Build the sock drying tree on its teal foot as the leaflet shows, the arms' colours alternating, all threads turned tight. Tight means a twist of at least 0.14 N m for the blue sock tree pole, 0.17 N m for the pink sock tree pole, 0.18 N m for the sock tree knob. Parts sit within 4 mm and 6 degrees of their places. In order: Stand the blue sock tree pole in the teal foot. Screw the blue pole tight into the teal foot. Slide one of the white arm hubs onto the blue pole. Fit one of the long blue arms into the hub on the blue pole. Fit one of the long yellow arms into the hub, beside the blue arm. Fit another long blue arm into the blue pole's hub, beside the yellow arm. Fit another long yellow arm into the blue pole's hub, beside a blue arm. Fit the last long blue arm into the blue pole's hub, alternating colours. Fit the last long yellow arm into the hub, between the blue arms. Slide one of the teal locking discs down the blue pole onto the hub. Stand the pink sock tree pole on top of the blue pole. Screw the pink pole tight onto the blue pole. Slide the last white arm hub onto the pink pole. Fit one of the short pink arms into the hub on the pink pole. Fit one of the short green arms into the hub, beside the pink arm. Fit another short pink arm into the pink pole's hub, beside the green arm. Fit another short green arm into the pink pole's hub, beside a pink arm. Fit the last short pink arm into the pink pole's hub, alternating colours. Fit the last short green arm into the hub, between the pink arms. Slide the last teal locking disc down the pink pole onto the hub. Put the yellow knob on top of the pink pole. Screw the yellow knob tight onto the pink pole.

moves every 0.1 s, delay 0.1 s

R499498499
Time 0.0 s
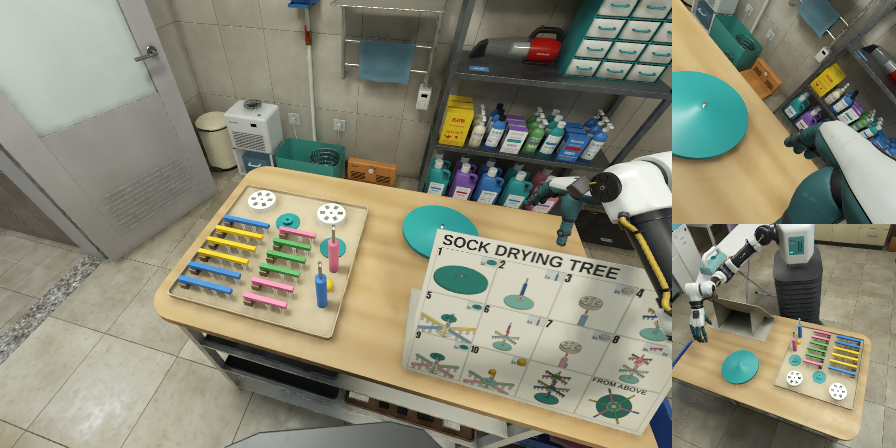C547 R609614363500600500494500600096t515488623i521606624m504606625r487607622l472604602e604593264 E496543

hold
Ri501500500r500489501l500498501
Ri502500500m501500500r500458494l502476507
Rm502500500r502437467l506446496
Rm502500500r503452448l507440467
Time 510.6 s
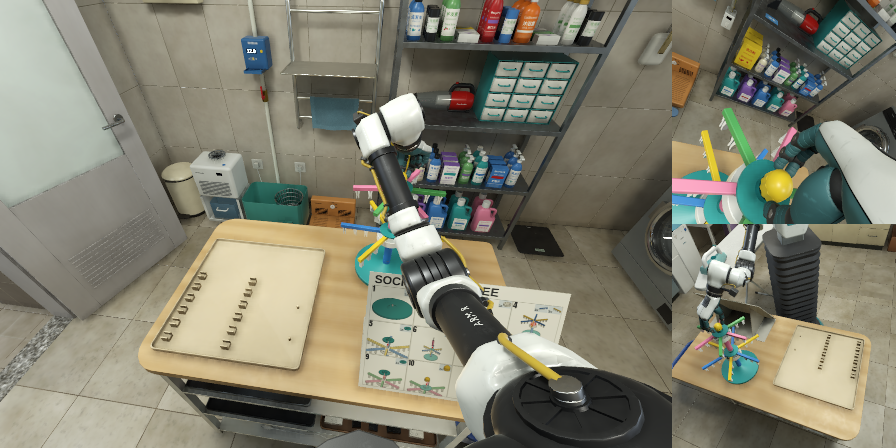C542 R538604415501600500543500590032t515522625i523570625m506569625r490542557l478541552e538599326 E470542

R499497499500440501500r500499505l500500503
R499497499500441501500r500499503l500500503
R499498498500443502500r500500502
R499498498500446502500r500500502
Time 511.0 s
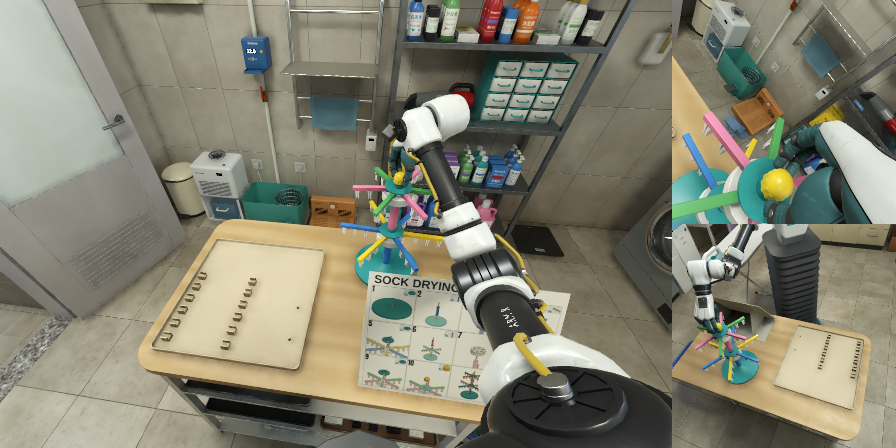C542 R537604415502600500458501591032t515523625i524570625m506570625r490540564l478540557e558592325 E470542

R500497499500451502500l501500501
R500498499500455501500
R499498498500466501500r500500501
Rl500499501
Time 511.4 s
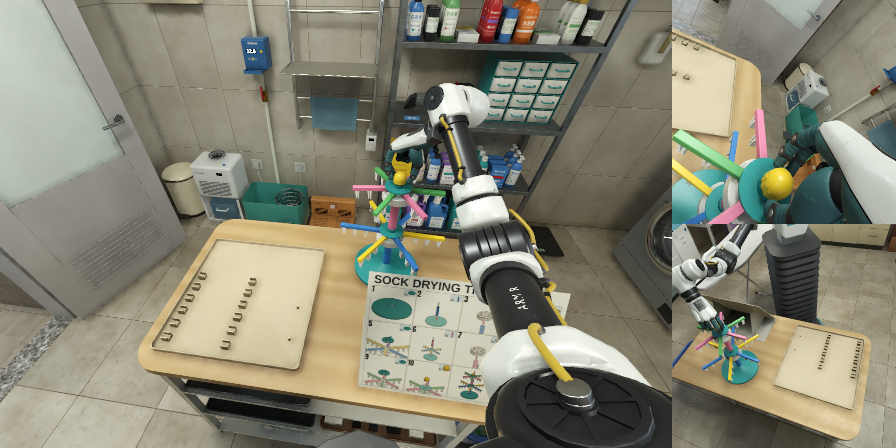C542 R538604416500600500415500553032t515523625i524570625m506570625r490540565l479540559e555583331 E470542

R499497497500495500500
hold
hold
hold
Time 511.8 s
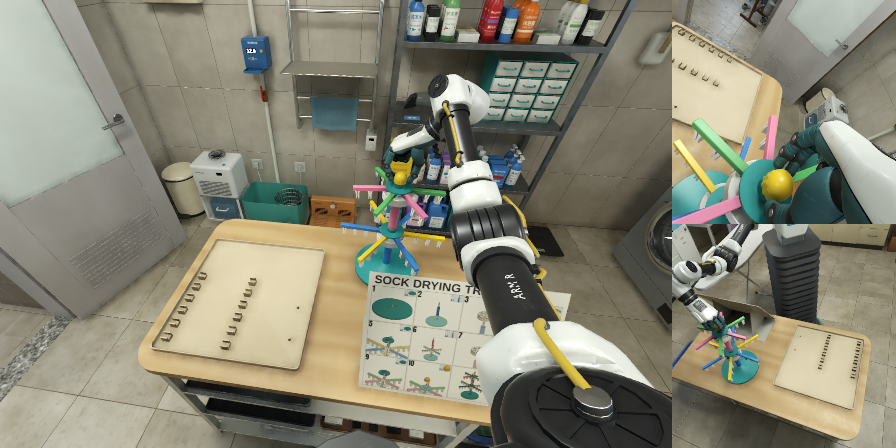C542 R537604415500600500408500539032t515523625i524570625m506570625r490540566l478539559e552579333 E470542

Rt500506500i500495500m500495500
hold
R499498498500502500500t500505500i500495500m500495500
R499498498500504500500t501507498i499498499m500499499r500500499
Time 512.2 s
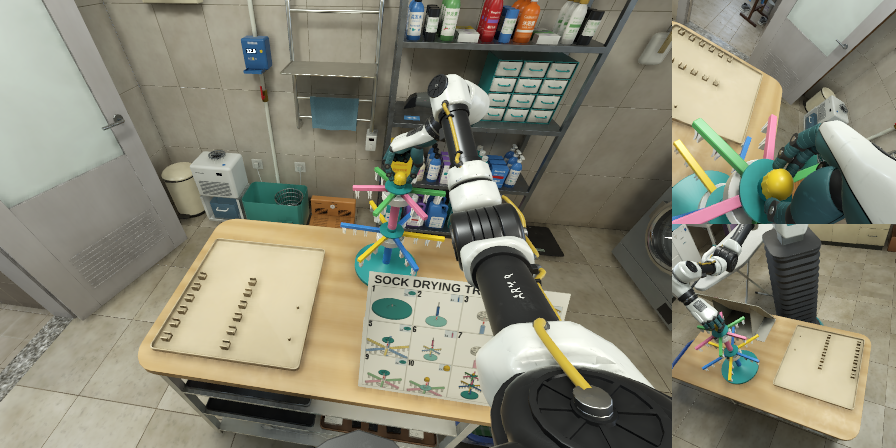C542 R537604415500600500408500539027t515525625i524567625m506567625r490540566l478539559e552579333 E470542

R500498498500511500500t501515496i499496499m500496498r500500497l501500498
R500498498500519500500t502518494i499494498m500494497
R500498498501533500500t502517495i499493498m500493497r500500497l501501497
R499498498501544499500r500500497
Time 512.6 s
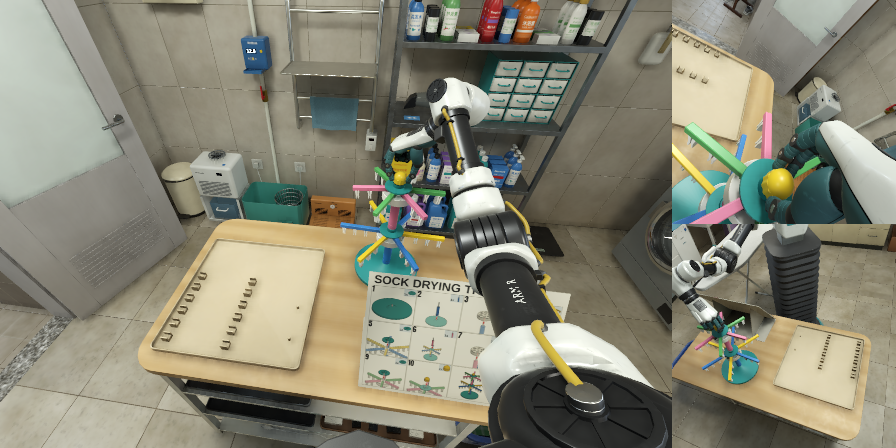C542 R537604415500600500414500551024t515528624i524567625m506567625r490540564l479539558e554583331 E470542

R499498498500551499500t502518495i499492498m500492497r500500497l501500498
R499498499500554500500r500500497l500500498
R499498499500556501500r500500497l500500498
R499498499501557500500l500500498
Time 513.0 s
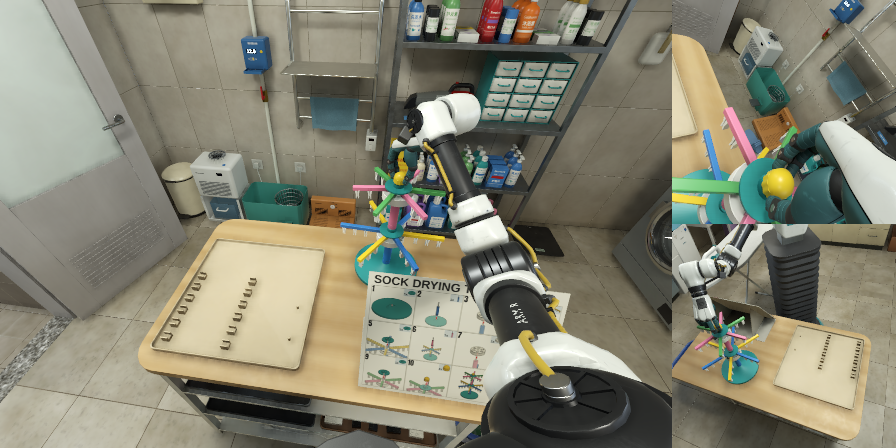C542 R537604415500600500470500595024t515528624i524566625m506567625r490540560l479540555e555596324 E470542

R499498499500557499500t502517495r500501498l500501498
R499498499500557499500
R499498499499557499500
R499498499499557499500i498494498m499493497r499501499l500501499
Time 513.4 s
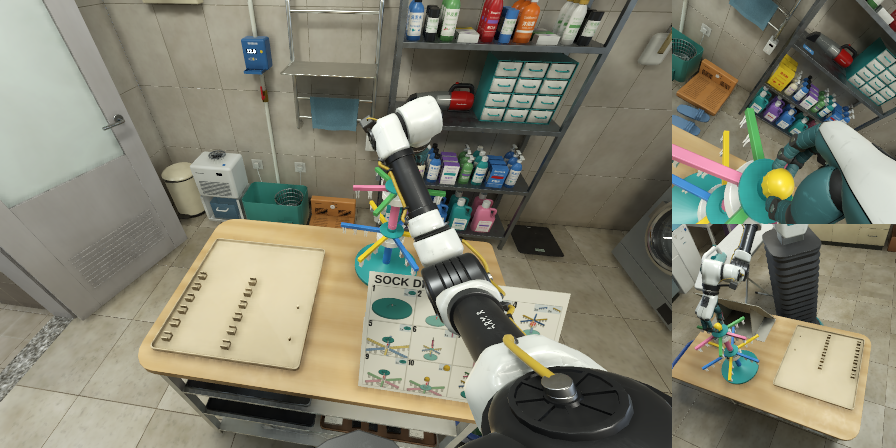C542 R538604415499600501535500594024t515528624i524566625m506566625r490540558l479541552e541599326 E470542

R500498499499556499500t503517495m499493498
R500498499500553499500i499494498r500501499l500501499
R500497498500540499500t503518495i499493498r500501499
R500497498499522499500r500502499
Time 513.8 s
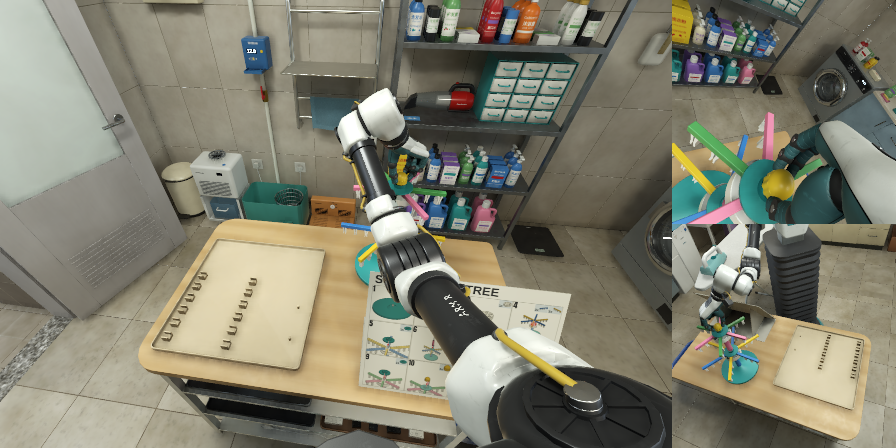C542 R538604416500600501589500546024t514527624i523566625m506566625r490541557l478542552e523591331 E470542

hold
hold
hold
R500498498500497500500t502513497i500495499m500495498
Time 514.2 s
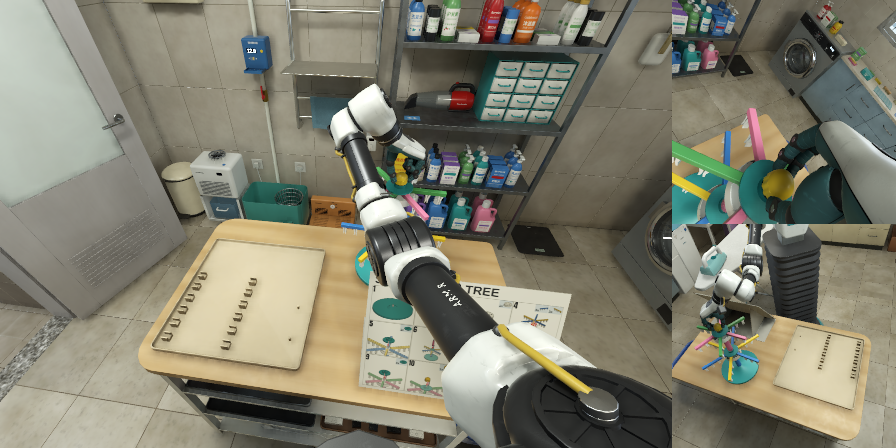C542 R538604415500600500596500528024t514527624i523566625m506566625r490543556l478542551e520586333 E470542

R500498498500491500500t501504499i500499499m500499499
R500498498500475500500t500499500i500501500m500501500
R500498499499458501500t499497500i500503500m500503500
R501498498499446500500m500503500
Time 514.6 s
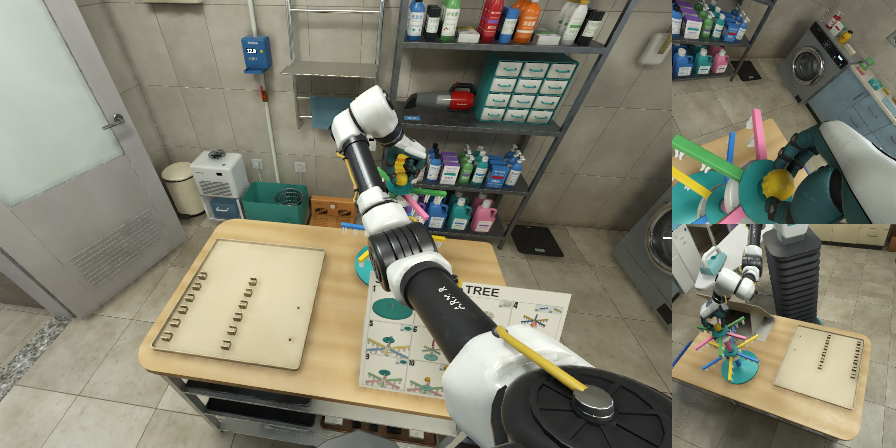C542 R538604415500600500591499541026t515526624i524567625m505567625r490543556l478542551e522589332 E470542

R501498498500441500500i500501500
R500498498500439500500
R499498498500439501500
R498498498500440501500
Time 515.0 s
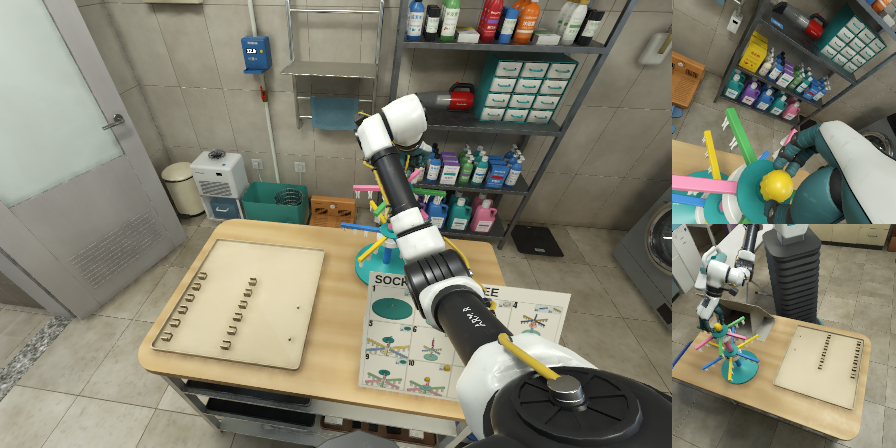C542 R538604416501600500540500592031t514523624i524569625m505570625r490543556l478542551e539599326 E470542

R498498498500440501500
R498498498500440501500t501500500r500499502l500499501
R499498498500443501500i500501500r500499504l501498505
R499497498500447502500m501501500r500497505l500499503
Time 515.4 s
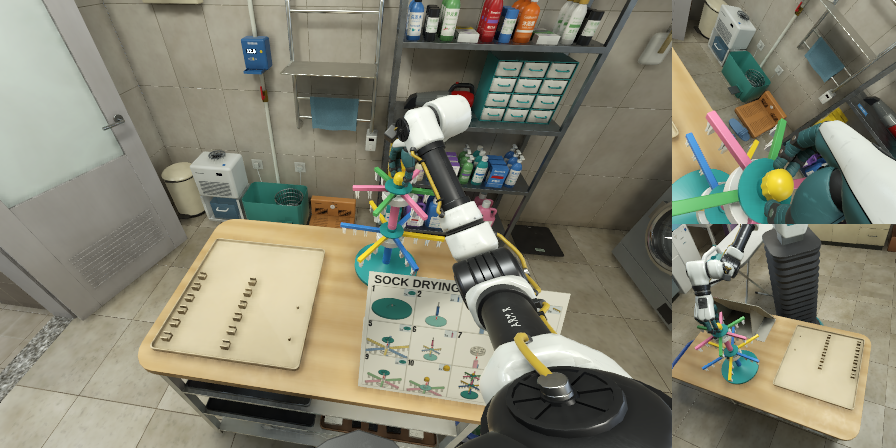C542 R537604415501600500454501589031t514523624i524569625m505570625r490542557l478541552e558592325 E470542

R500497499500452501500r500498506l501499505
R499497499500456501500i500501500r500500504l500499504
R498498498500469501500r500501503
Rr500500502
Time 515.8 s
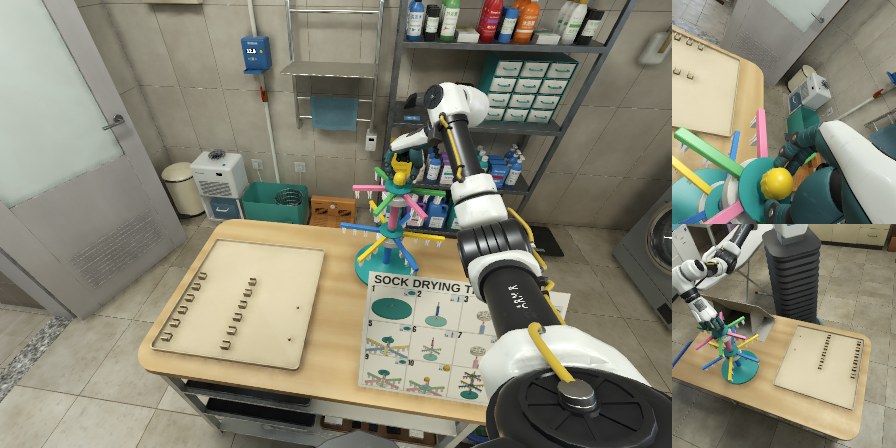C542 R538604416501600500414500551032t515523624i524570625m506571625r490540563l479540557e554583331 E470542

Rl501500501
hold
Rr500500501
Rt500501500
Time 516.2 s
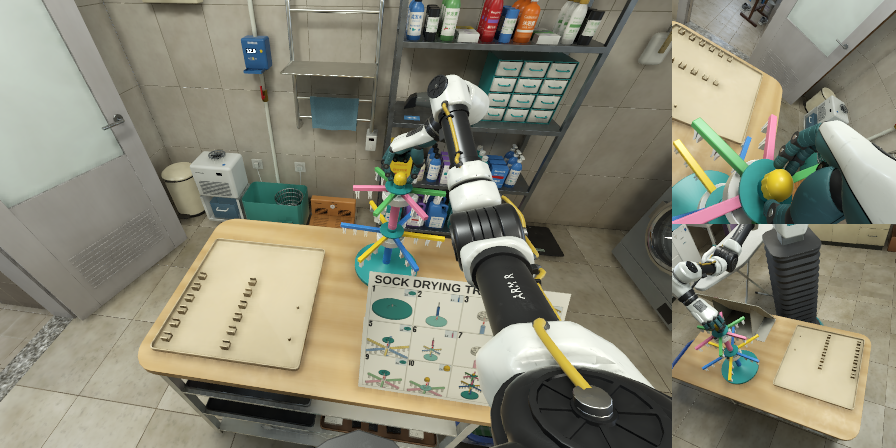C542 R537604415500600500408500539032t515523624i524570625m506571625r490540565l479539559e552579333 E470542

Rt500505500i500497500m500496500
hold
R499497497500501500500t501500500i500497501m500496501
R499497497500502500500t500499500i500497501m500496501
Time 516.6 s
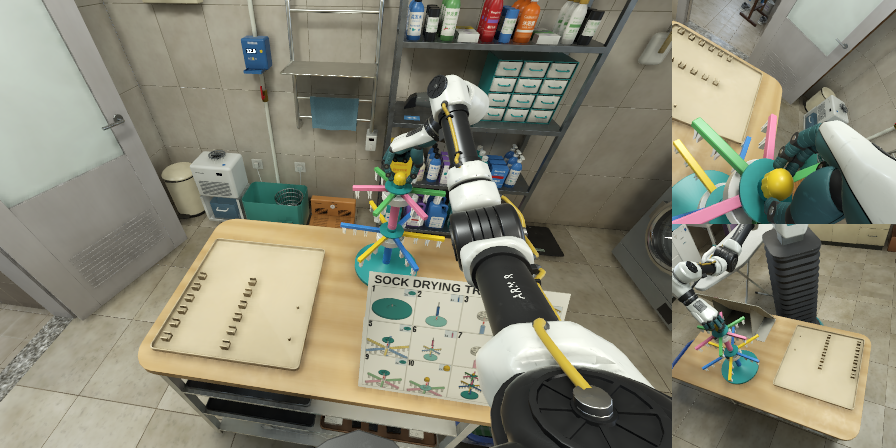C542 R537604415500600500408500540027t515525625i524568625m506567625r490540566l479539559e552579333 E470542

R500498498500508500500t500503500i500501500m500500499
R500498498500515500500t501515497i499496499m500496498r500500499l500500499
R500499498500527500500t502524493i499492497m499492496r500500497l500500497
R500498498500540500500t503523492i499490497m499490496
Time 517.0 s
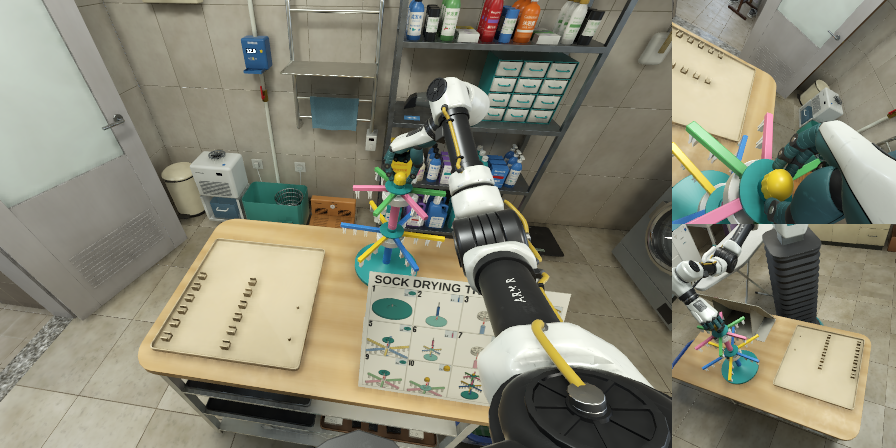C542 R537604415500600500413500548026t515526625i524567625m507567625r490540566l479539559e554582331 E470542

R499498498501549500500t502521493m499489496r500500497l501500497
R499498498501554500500t502519494r500500497
R498498499500556500500r500500497l501501498
R499498499500557500500t502518495m500490497r500500497l500500498
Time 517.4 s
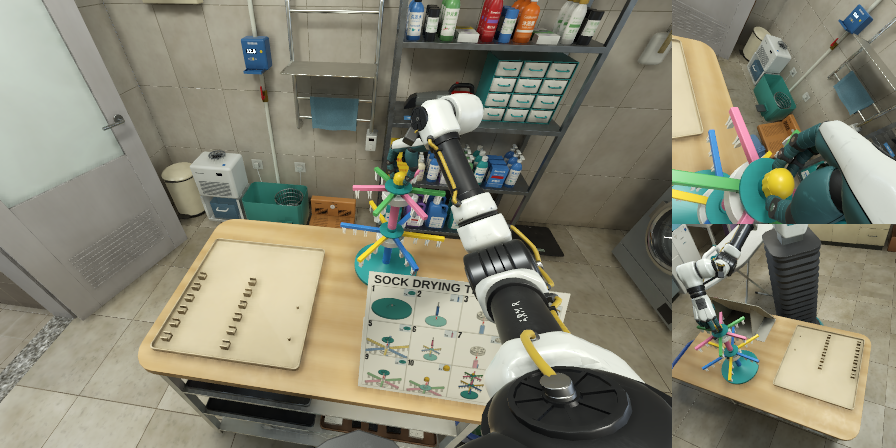C542 R537604415500600500454500589023t515528624i524566625m506566625r490540562l479539555e559593324 E470542

R499497499500557500500i498492498r500500497l500500498
R499497499500557499500t502517495m500491497l500500498
R499498499499558499500t501517495i499493498r499501498l500501498
R499498499499558499500t501516495m500492497
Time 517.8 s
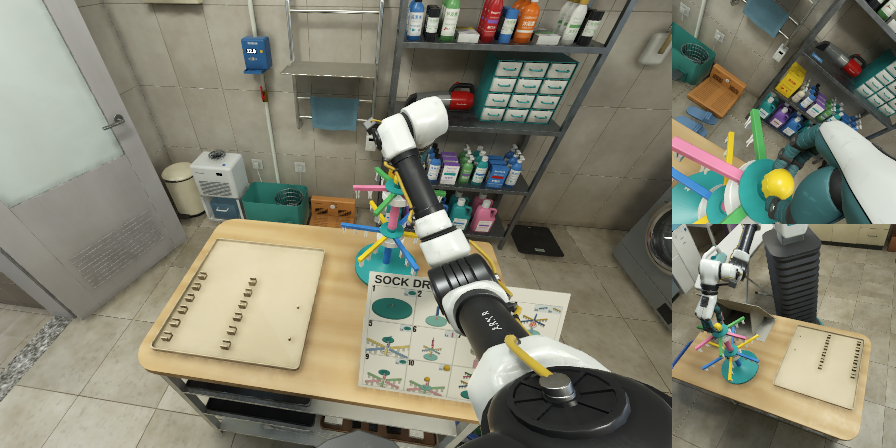C542 R538604415499600501527500596023t515527624i523566625m506566625r491540558l479540553e543599325 E470542

R500498499499556499500m500493497l500501499
R500497498499554499500t502516496i499494499r500501499l500501499
R500497498499547499500t502517496
R499497498500529499500
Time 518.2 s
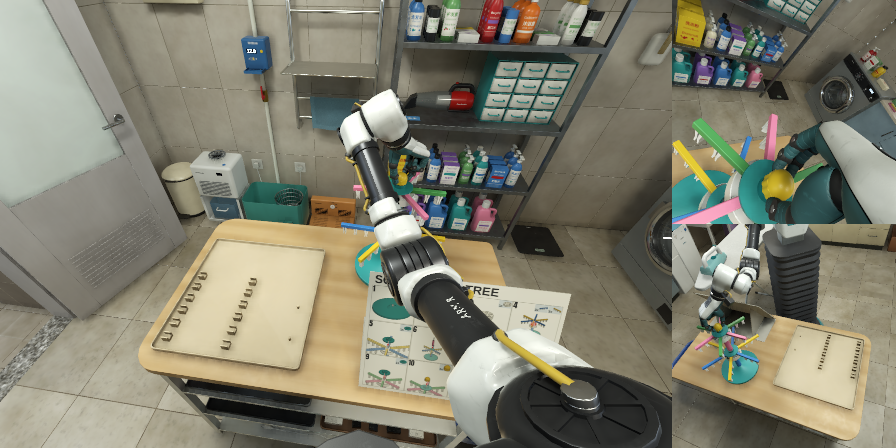C542 R538604415500600500589500545024t514527624i524565625m506566625r490541557l478541551e522589332 E470542

Rr500502499
Rt503515496i499495498
hold
R500497498t503514497m500493498
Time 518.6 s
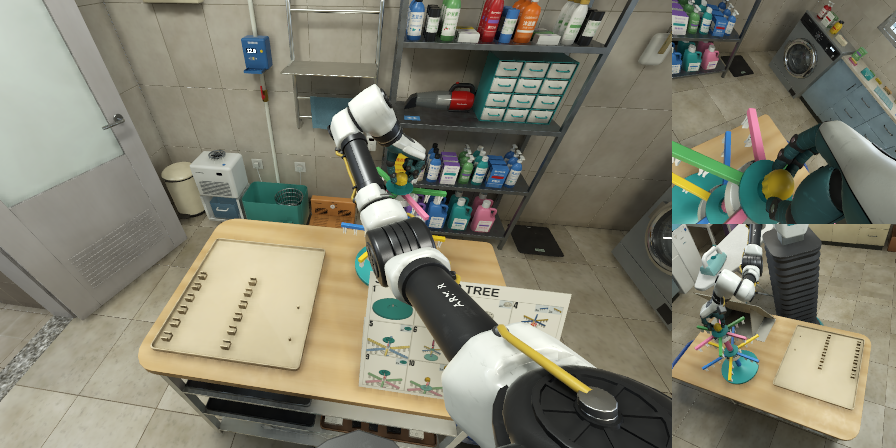C542 R538604415500600500596500529024t514527624i524566625m506566625r490543556l478542551e520586333 E470542

Rt502511497i499496499m500495498
R500497498500497500500t500504499i500499500m500498499
R500497498500491500500t500499500i500501500m500501500
R500497498500475500500t500497500i500503500m500503500
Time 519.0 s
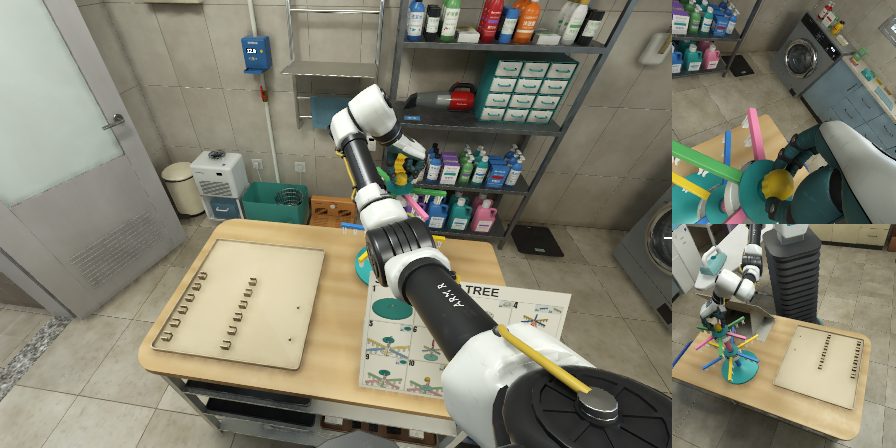C542 R538604415500600500595500531025t515526625i524567625m507567625r490543556l478542551e521587332 E470542

R500498498500459500500t500497500i500503500m500504500
R500498498500447500500
R500498498500443500500m500501500
R500498498500440500500t500499500r500498504l500499503
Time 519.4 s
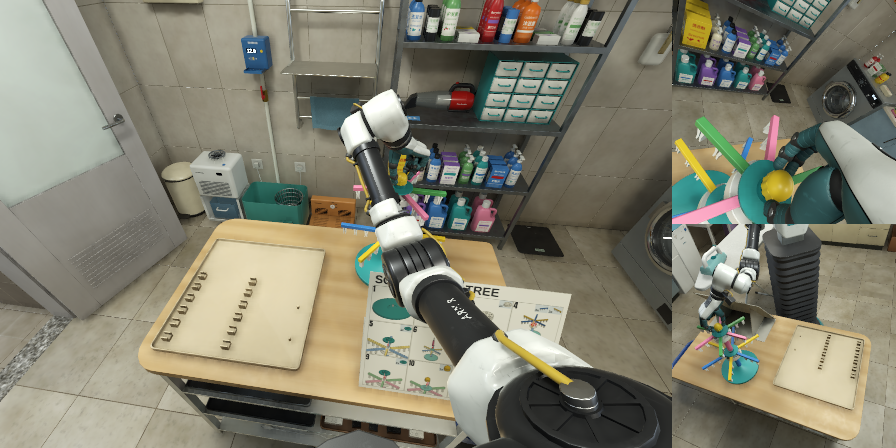C542 R538604415500600500572500569032t515523625i524570625m507570625r490543556l478542551e529596328 E470542

R499499498500439501500
R499498498500439501500r500498507l500498506
R499498498500440501500t500501500
R499497498500441501500i500501500r500500504l500500503
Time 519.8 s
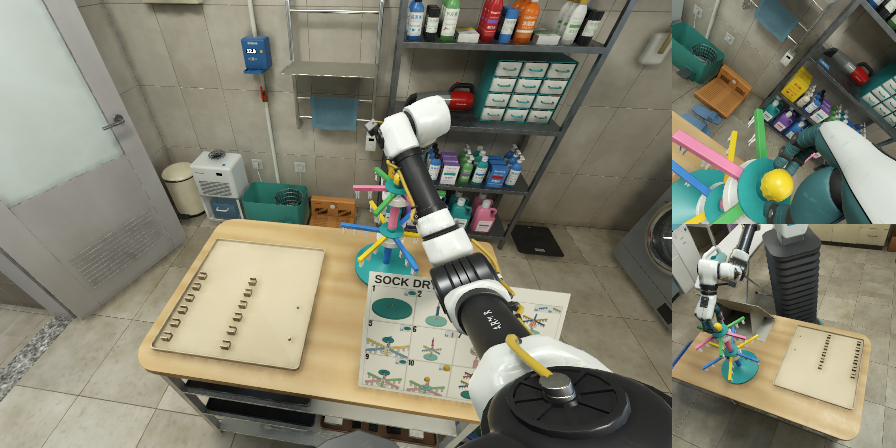C542 R538604415501600500501500600033t515522625i524570625m507570625r490541561l478540555e550598324 E470542

R499498499500443502500r500500502l501500502
R499497499500447502500r500500502
R499498499500453502500
R499498499500457501500l500500501
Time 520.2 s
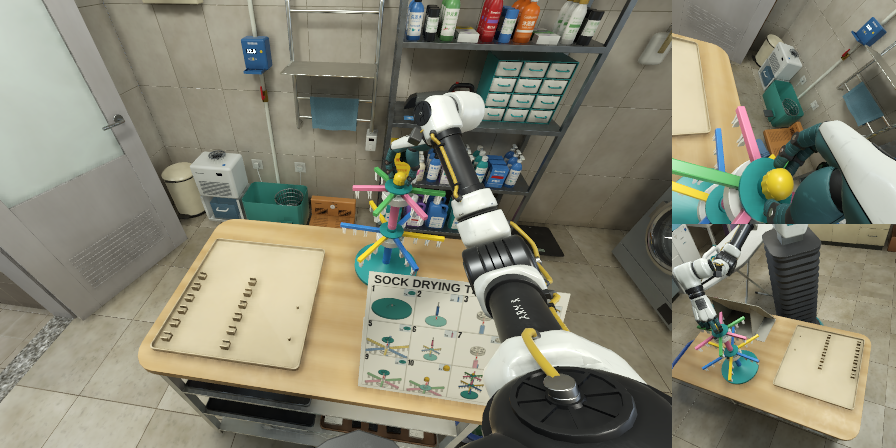C542 R537604415501600500427501568032t515523625i524571625m507570625r490541565l479539559e557586329 E470542

R499498498500470501500
R498497497500485500500
hold
hold
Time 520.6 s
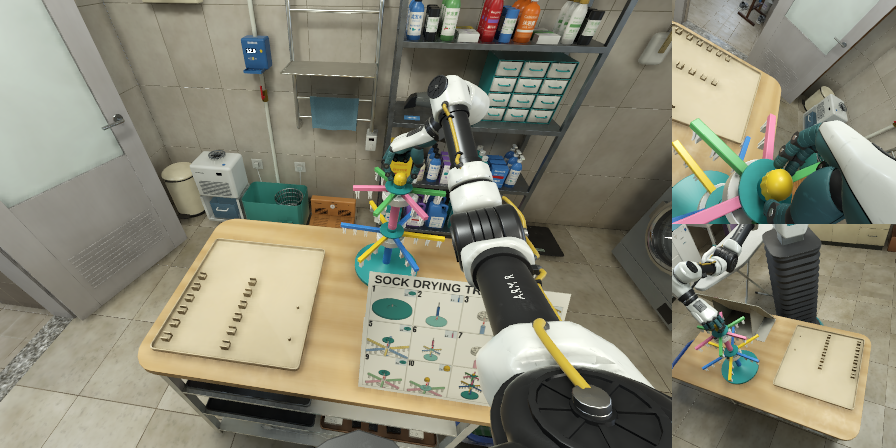C542 R537604415500600500408500539032t515523625i524571625m507570625r490541566l479539559e552579333 E470542

R500498498
hold
hold
hold
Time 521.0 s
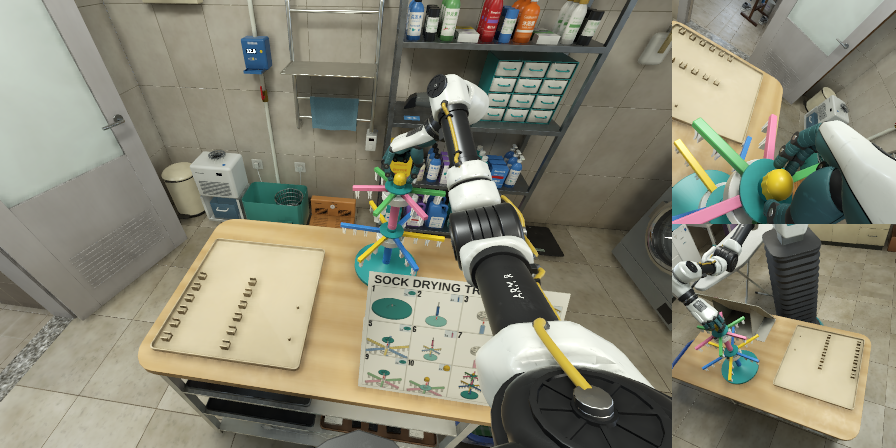C542 R537604415500600500408500539032t515523625i524571625m507570625r490541566l478539559e551579333 E470542

Rt500504500i500497500m500497500
Rt500506500i500496500m500495500
R500498497500502500500t500501500i500495500
R499498498500504500500t500502499i500498500m500499500
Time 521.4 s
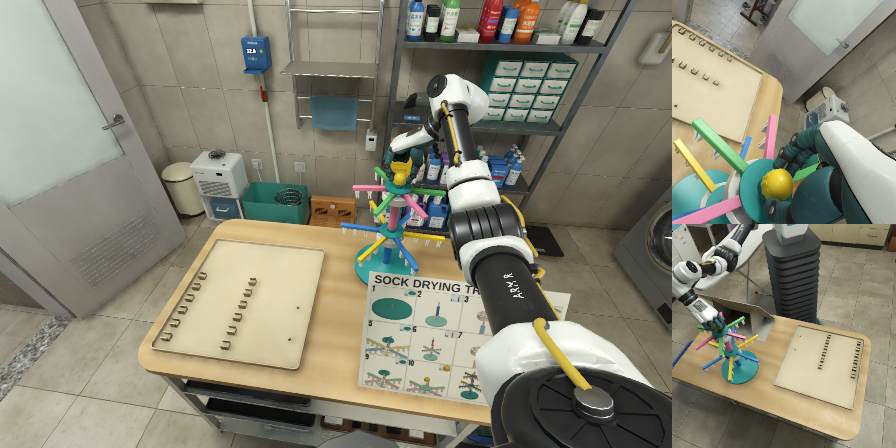C542 R537604415500600500408500539027t515526625i524568625m507567625r490541566l478539559e551579333 E470542

R499498498500511500500t501510497i499497499m500497498r500500499l500500499
R499498498501519500500t502519495i499495498m499494497r500500497l500500497
R500498498501533500500t503524492i499491497m499491496l501500497
R500498498501544500500t503526491i499490497m499489496r500500497
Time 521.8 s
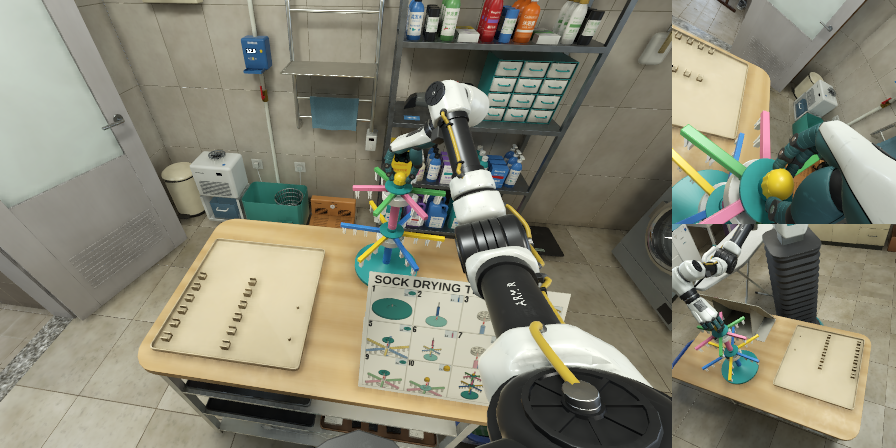C542 R537604415500600500421500561024t515528624i524566625m506566624r490541563l479539557e557586329 E470542

R499498498500551500500t503525492i499489497r500500497l501501498
R498498498500555500500i498489497l501501498
R498498499500556500500t503523492i498490497r500500497l500500498
R499498499500557500500t502521493m500490496l500500498
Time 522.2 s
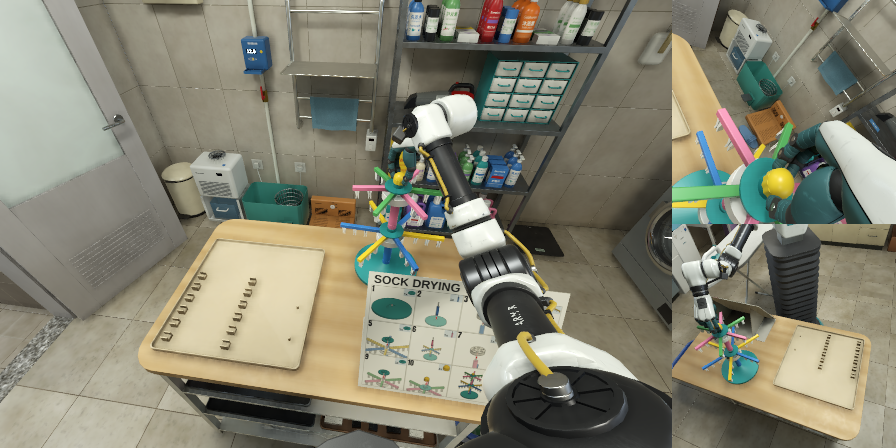C542 R537604415500600500470500595023t515528624i524566625m506567624r490541560l479540555e558594324 E470542

R499498499500557500500t502520494i499491498m500491497r500501497l500500498
R499498499500557499500l500501498
R499498499500557499500t502519494i499492498
R499498499499557499500m500492498r499501499l500501499
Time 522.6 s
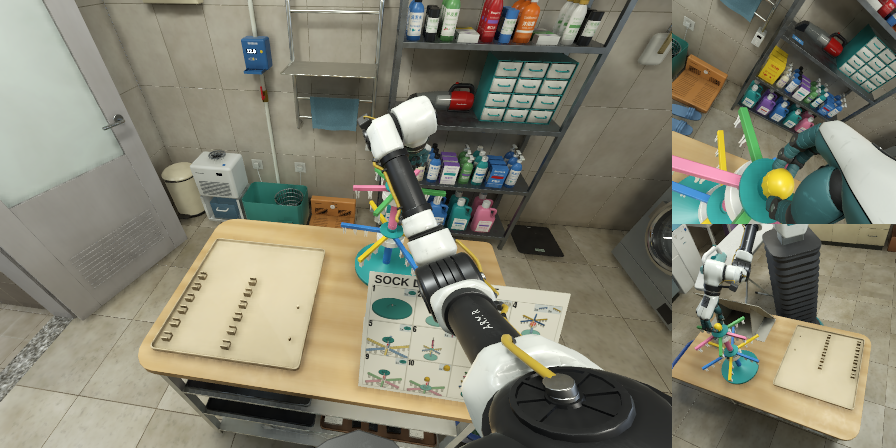C542 R538604415499600501543500590023t514528624i524566625m506566625r490541557l479541552e541599325 E470542

R500498499499556499500t503518495i499493498r499501499l500501499
R500498499499554499500
R500498498499541499500t503517495m500493497r500501499
R499498498499521499500i499494498
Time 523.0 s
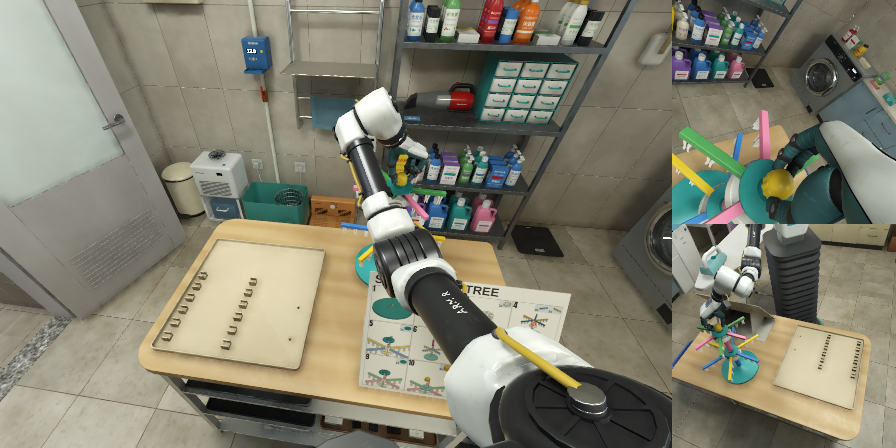C542 R538604416500600501592500539024t514527624i524566625m506566625r490542556l478542551e523591331 E470542

R500498498
hold
R500498498500500500500
Rt503519494i498493498m499492497
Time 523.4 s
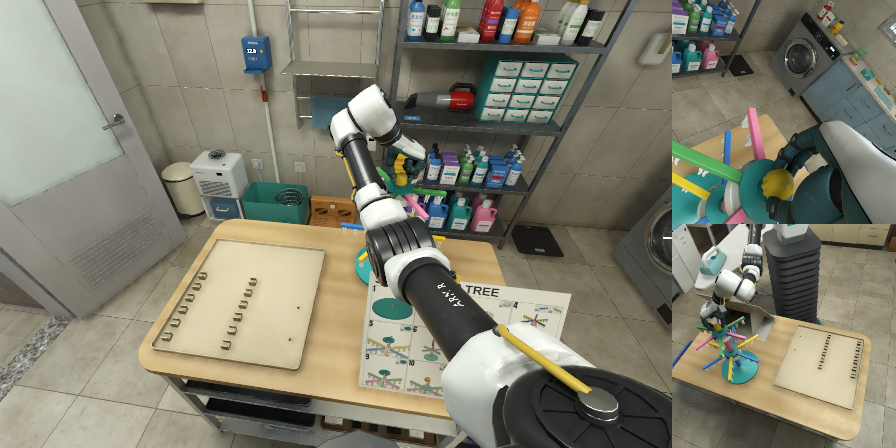C542 R538604415500600500596500529024t514528624i524566625m506566625r490543556l478542551e520586333 E470542

hold
R500498498500499500500t502514497i499495499m500494498
R500498498499496500500t501504500i500498500m501498500
R500498498499490500500t500498500i501501500m501501500
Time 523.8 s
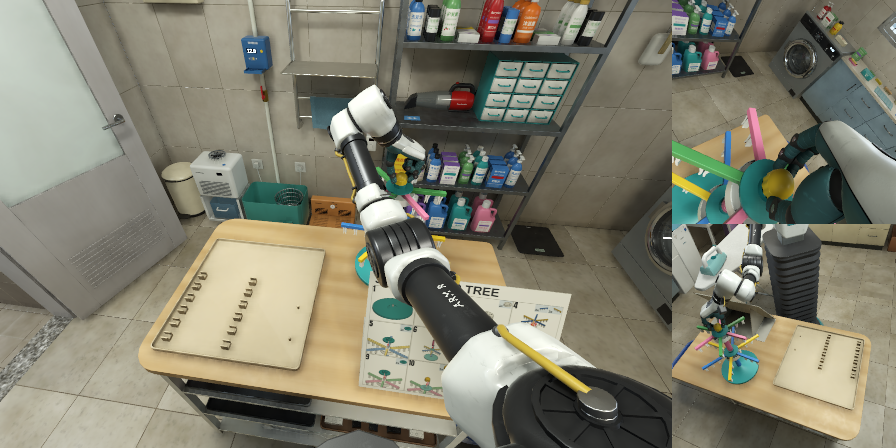C542 R538604415501600501596499529024t514527624i523566625m506566625r490543556l478542551e520586333 E470542

R500498499500474500500t500497500i501503500m500503500
R500499499500457501500
R500499498500446500500i500501500
R500498497500442500500i500499500
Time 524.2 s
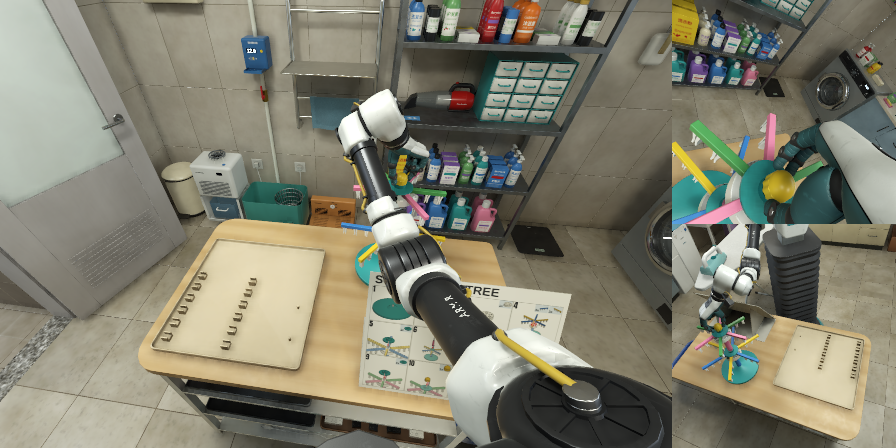C542 R538605415500600500577500564031t515524625i524569625m506569625r490543556l478542551e526593330 E470542

R500498497500440500500
R499497498500439500500
R499497498500439501500
R498498498500439501500t500499500i500501500r500499502l500499501
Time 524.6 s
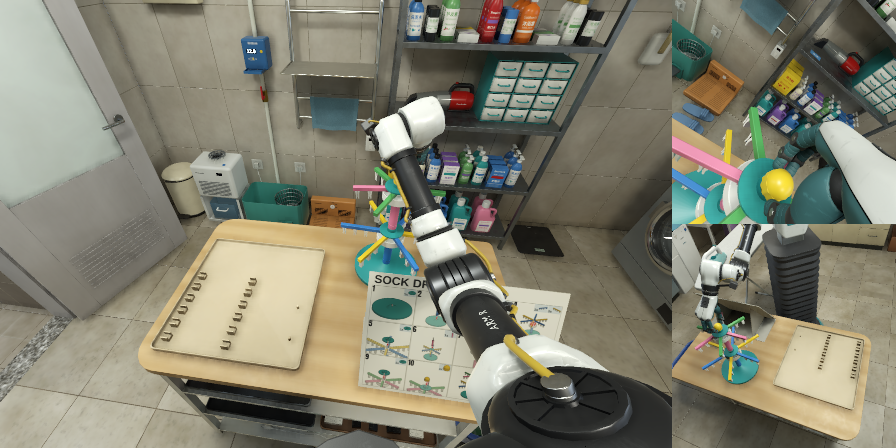C542 R538604415501600500510500600030t515524625i524568625m506569625r490543556l478542551e545599325 E470542

R499498498500441501500r500497503
R499498499500444502500l500499501
R499496499500448502500i500501500m500501500r500498503l501499505
R499497499500453502500r500500505l500500504
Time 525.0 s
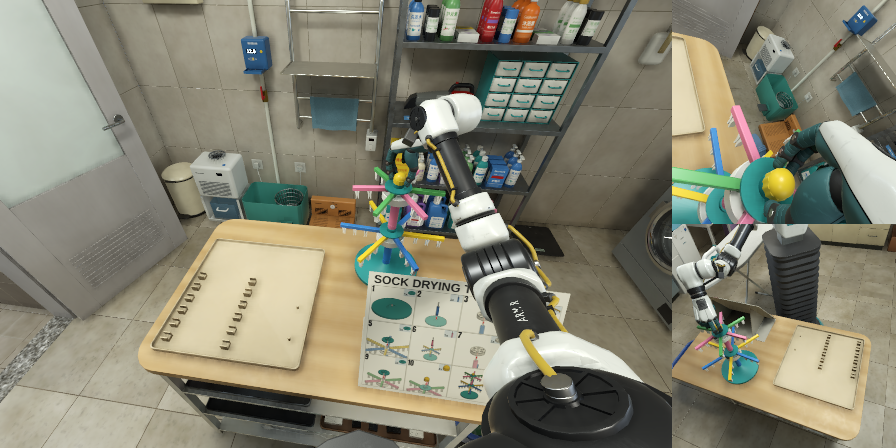C542 R537605415501600500438501578031t514523625i524569625m506570625r490540559l478541552e558591325 E470542

R499497498500457501500r500501504l500499503
R499498498500471501500r500501503l500500502
Rr500500502
Ri499501500r500500502l501500502
